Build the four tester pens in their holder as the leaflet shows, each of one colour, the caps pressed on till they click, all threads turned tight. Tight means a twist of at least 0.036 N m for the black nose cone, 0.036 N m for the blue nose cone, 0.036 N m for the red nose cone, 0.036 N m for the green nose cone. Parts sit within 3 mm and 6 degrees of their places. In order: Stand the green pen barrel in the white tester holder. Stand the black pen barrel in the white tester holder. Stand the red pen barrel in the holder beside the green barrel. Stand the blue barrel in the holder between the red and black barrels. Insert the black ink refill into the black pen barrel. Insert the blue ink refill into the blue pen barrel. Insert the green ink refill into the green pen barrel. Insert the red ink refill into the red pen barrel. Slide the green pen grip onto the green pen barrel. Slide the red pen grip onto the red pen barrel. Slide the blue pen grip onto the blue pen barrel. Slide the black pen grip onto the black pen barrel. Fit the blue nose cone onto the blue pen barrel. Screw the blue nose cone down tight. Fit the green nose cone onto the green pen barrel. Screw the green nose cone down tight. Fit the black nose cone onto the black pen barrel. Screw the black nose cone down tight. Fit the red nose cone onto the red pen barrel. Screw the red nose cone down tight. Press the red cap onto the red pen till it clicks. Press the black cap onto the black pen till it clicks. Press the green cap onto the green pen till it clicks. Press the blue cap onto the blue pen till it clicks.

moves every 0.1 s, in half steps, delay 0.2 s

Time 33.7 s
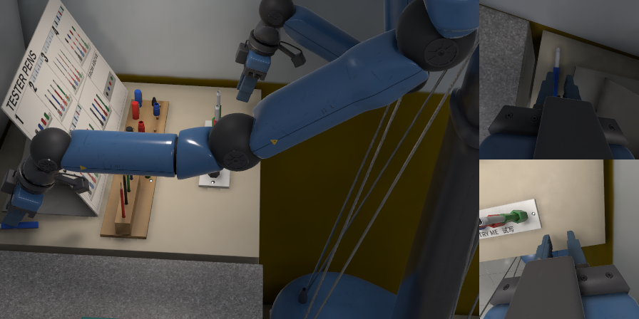C541 R512752603474596501503500600030e601725593 L400758506453587516501483598022e506695492

L501518502
L500514500
L500510500
hold
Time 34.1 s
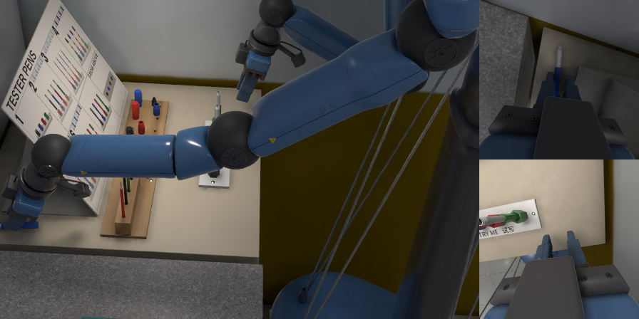C541 R512752603473596501503500600030e601725593 L400762506454587516501483598022e505694492

hold
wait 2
L502500499500500500478
hold
hold
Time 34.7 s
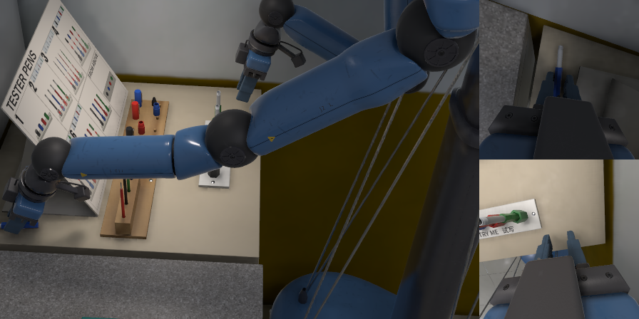C541 R512752603473596501503500600030e601725593 L400763506453587516501483598022e505694492

hold
hold
hold
L502492499
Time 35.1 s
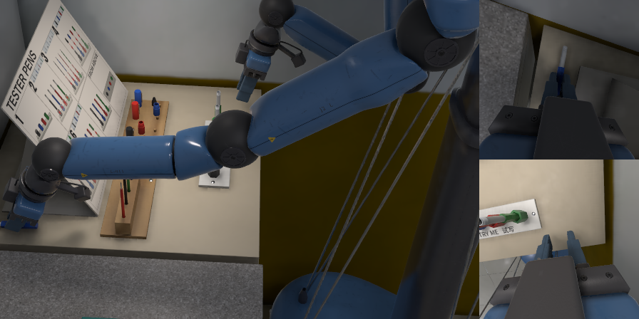C541 R512752603473596501503500600030e601725593 L400763506453587516501483598011e505694492

L506478495
L521466483501498502500
L541464466504498503500
L563466451509488500500
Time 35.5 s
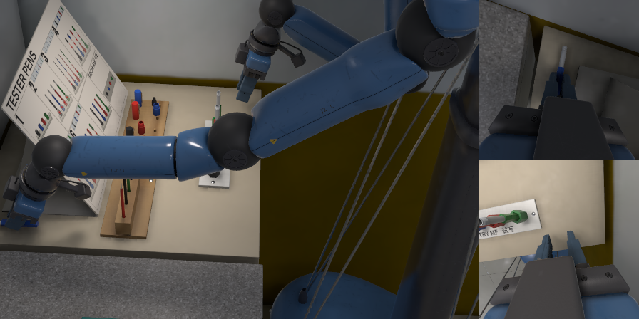C541 R512752603474596501503500600030e601725593 L401761505454587516501483598011e507696492

L582466440514472493500
L596472446518460487500
L607478465518450482500
L613484484514442479500
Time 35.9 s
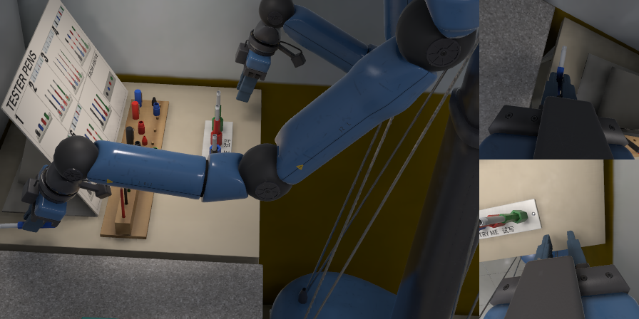C541 R512752603474596501503500600030e601725593 L414753495452587516489476597011e522710487

L614490500510438479500
L613498511501438479500
L611502521492438479500
L604508534485438483500
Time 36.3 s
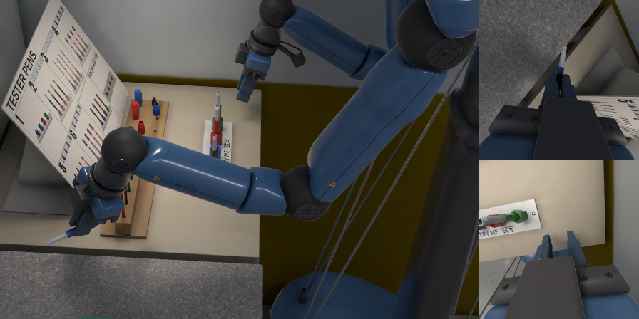C541 R512752603474596501503500600030e601725593 L442749491461592505442471577011e542721489

L596518546480438487500
L587526559477438494500
L578532571476440501500
L563532574479448506500
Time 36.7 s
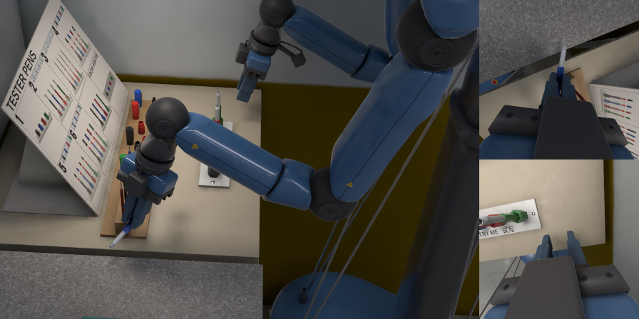C541 R512752603474596501503500600030e601725593 L464752500475594478411486544011e553724495

L545530565484458508500
L528524548491468509500
L518516531495480507500
L511508517497490504500
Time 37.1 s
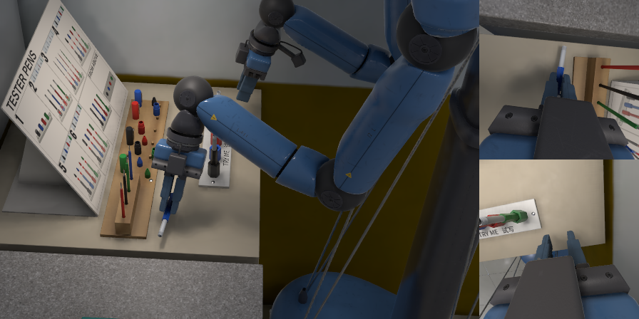C541 R512752603473596501503500600030e601725593 L477758515482588456402486510011e554724501

hold
hold
L500500500
hold
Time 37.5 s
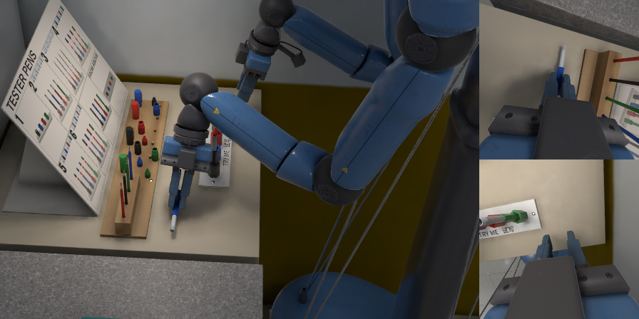C541 R512752603473596501503500600030e601725593 L479760518483587453402483504011e554724502

L500506500498500501500
L500512500494500501500
L500514500491500500500
L500512500
L500508500
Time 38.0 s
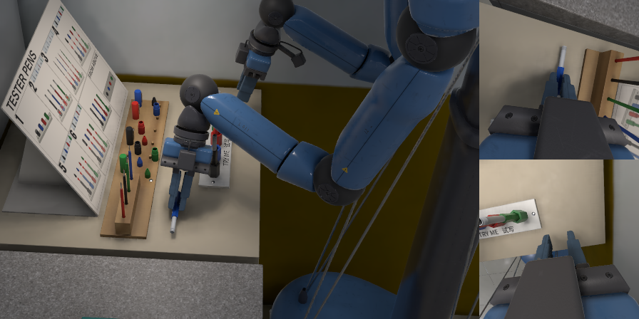C541 R512752603473596501503500600030e601725593 L478762518483585451402483504011e554724503

hold
hold
L500500500500500500516
hold
hold
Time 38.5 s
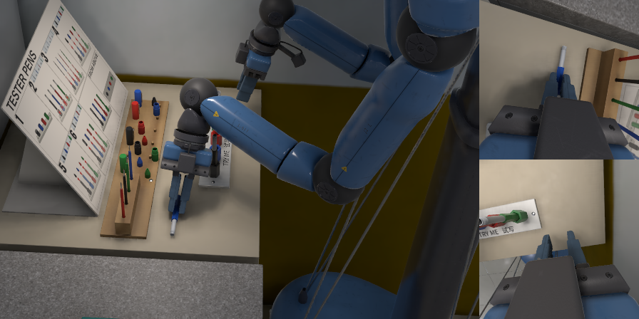C541 R512752603473596501503500600030e601725593 L478763518483585450402483504011e554724503

hold
L501498502
L502490508502500499500
L503482514506500499500
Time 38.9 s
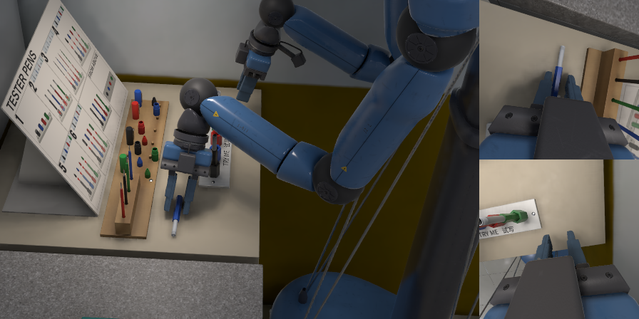C541 R512752603473596501503500600030e601725593 L478763518483585449402483504027e554724503

L501484511522502496500
L499490503538504492500
L498494496549504491500
L499494494557506490500
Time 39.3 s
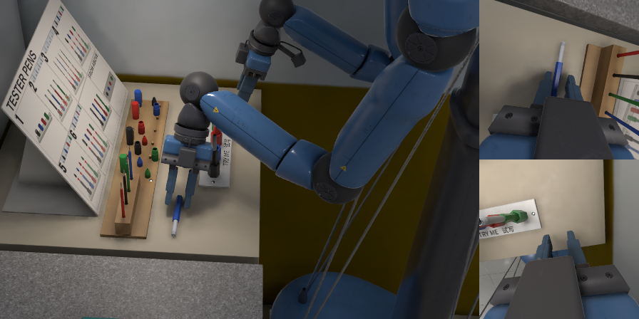C541 R512752603473596501503500600030e601725593 L479760520485591460401485504027e554724501

L499494494559506489500
L501496493559506489500
L499496494559506489500
L499496494559504489500
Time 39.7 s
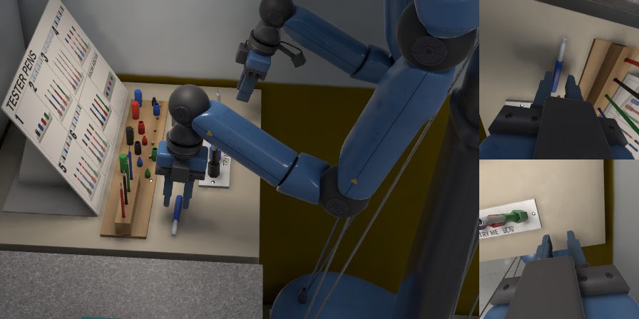C541 R512752603473596501503500600030e601725593 L478759519492600503400492503027e556725493

L499498494551504490500
L500498496541504493500
L501498497527502496500
L501498497516502496500
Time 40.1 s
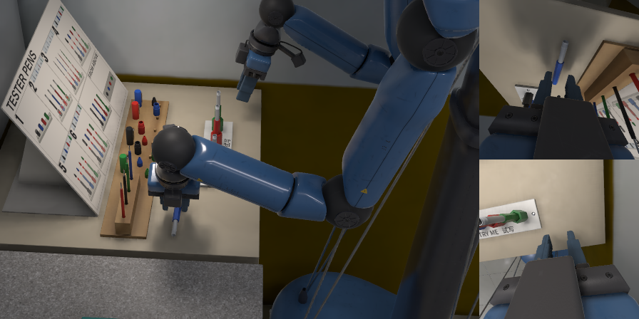C541 R512752603473596501503500600030e601725593 L478759517500590543400498504027e556725488

hold
L500500500
hold
hold
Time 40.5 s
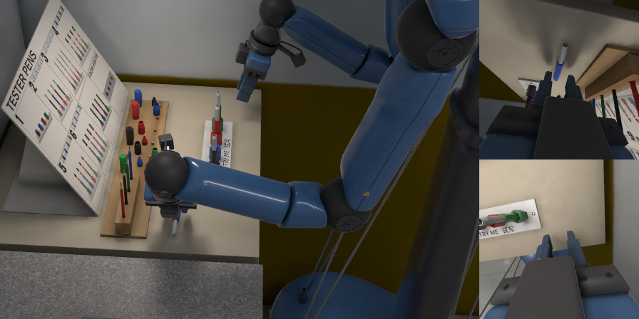C541 R512752603473596501503500600030e601725593 L478758517502585553400499505027e555725487

L502508499
L504516498
L504520498
L502520499
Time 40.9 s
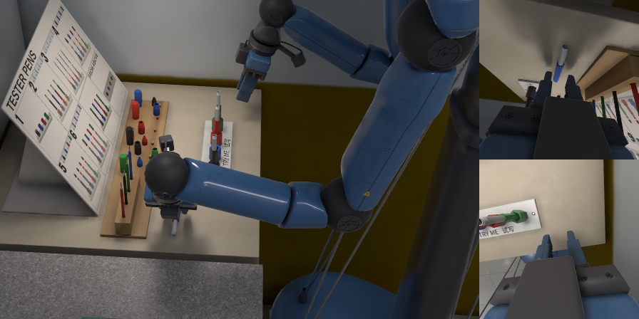C541 R512752603473596501503500600030e601725593 L479760517502585553400499505027e556725487

L500516500
L500510500
hold
hold
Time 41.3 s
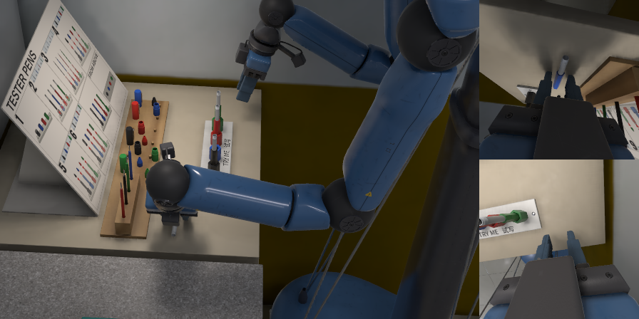C541 R512752603473596501503500600030e601725593 L479764517502585553400500505027e556726487

hold
L500500500500500500473
hold
hold
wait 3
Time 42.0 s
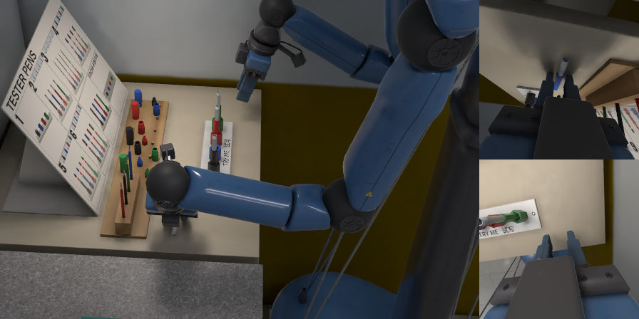C541 R512752603473596501503500600030e601725593 L479764517502585553400500505013e557726487

L500492500499502503500
L500478500498504505500
L502466499495510512500
L500458500488520521500
